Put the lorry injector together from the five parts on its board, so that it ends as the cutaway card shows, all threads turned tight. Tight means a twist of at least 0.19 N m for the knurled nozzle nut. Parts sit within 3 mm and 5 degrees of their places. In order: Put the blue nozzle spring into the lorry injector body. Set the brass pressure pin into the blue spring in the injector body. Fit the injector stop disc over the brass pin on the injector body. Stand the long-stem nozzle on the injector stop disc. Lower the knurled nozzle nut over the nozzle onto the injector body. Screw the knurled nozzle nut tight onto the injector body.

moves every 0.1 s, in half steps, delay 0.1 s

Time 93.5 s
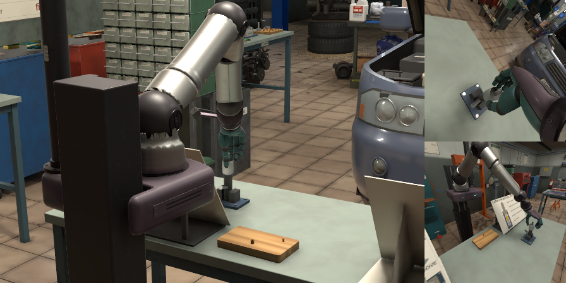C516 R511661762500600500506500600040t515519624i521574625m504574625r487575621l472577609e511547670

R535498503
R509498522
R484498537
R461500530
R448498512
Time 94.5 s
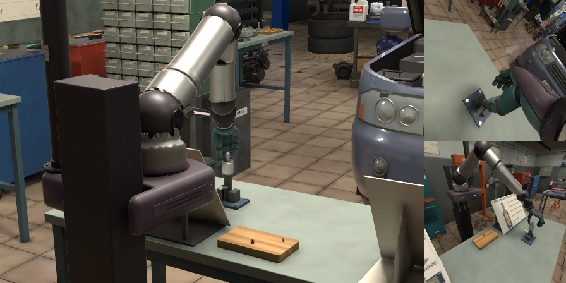C516 R501661766500600500506500600040t516520625i521574625m504574625r487575621l472577609e500545675

R496498442t498499500
R528498464
R548498487
R565500495t499499500r500495500
R575500493r499491500
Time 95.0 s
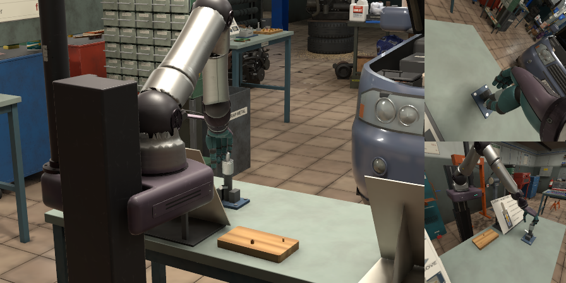C516 R504660759500600501505499600041t515520625i521574625m504577626r488582622l472577609e505543672

R574502485r499489499
R566502485m499491499
R551502504i499492500m500492498r500500499
R529502530i499488500m500498500r500503500
R502500554i500493500m500501500
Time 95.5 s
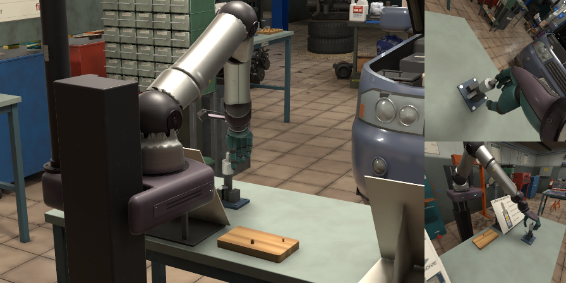C516 R516661759500600500506500600040t515519625i521576625m504573625r487573621l472577609e516548668

R481500556i500499500
R462498535i500502500
R449496510
R436496498t504503500
R428496496t509505500
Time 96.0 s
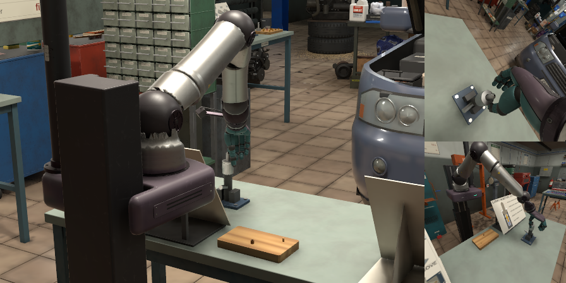C516 R510661767500600500506500600048t506511624i521574625m504574625r487575621l472577609e510550673

R427496484t512510500
R442498463t508511499
R470498445t501503500
R496498442t498499500
R528498464
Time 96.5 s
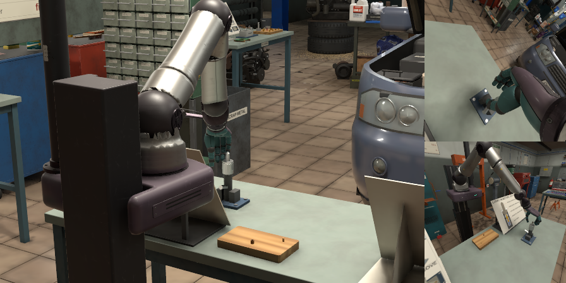C516 R498661761500600500506500600038t517521624i521574625m504574625r487575621l472577609e498542674

R548500487
R566500496r499495500
R573500492r499491499
R577500484r499489499
R580500482m498496499r499489499
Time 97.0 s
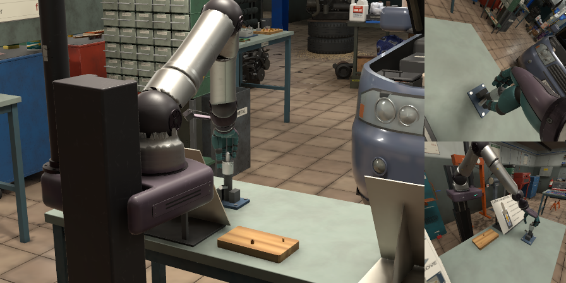C516 R508661759500600501504499600045t515520624i523577626m505582626r488575621l472577609e511545669

R549502494m499490498r500498500
R513502509i498489499m500495499r500502500
R474498525i499491499m500499500r500504500
R459498527i500494499
R464498518m500501500r500501500
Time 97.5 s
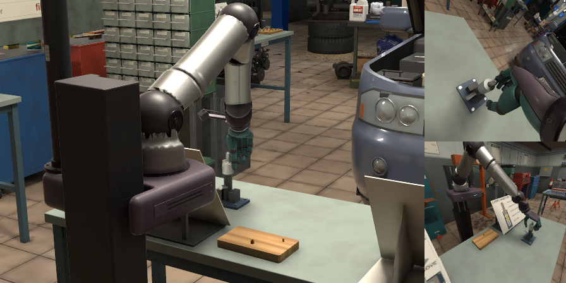C516 R513661761500600500506500600039t515520624i520575625m504573625r487574621l472577609e512547670

R480498506
Ri500501500m500501500
Ri500503500
Ri500503501
hold
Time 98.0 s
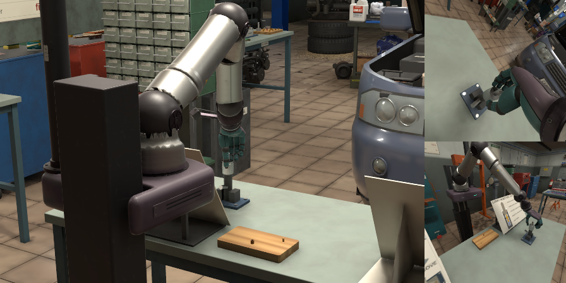C516 R509661763500600500506500600039t515520624i521573625m504574625r487575621l472577609e509547672

hold
Rt500504500i500495500m500496500r500495500l500495500
Ri500494500
Rt500504500i500494500m500496500l500495500
Rt499504500i500494500m500496500r500496500l500495500
Ri500494500m500496501r500496500l500495500
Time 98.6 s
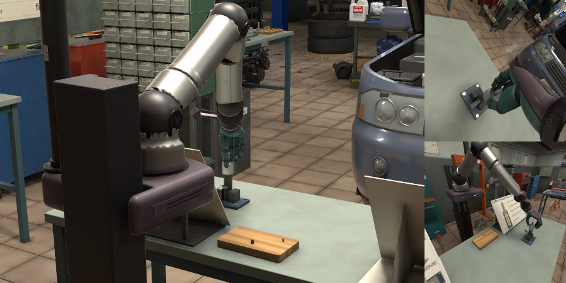C516 R509661763500600500506500600030t515524624i521568626m504569625r487569621l472571609e509547672

Rt500499500i500499499m500496500r500496500l500495500
Rt500505499i500496499m500499500r500494500l500495500
Rt501517496i500491497m500497498
Rt502528492i500485496m500495498
Rt503529490i499484495m500493497
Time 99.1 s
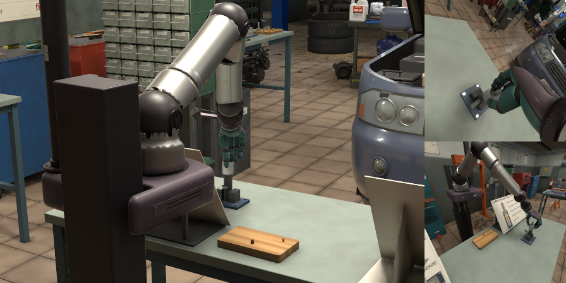C516 R509661763500600500506500600026t515526624i521566625m504568625r487562621l472564609e509547672

R501500499500508500500t503528490i499482495m501491497r500499500l500499500
R501500499500524500500i499482494l500498500
R504500498500538500500r500499500
R504500498500544500500t503528490
R506500497500546500500
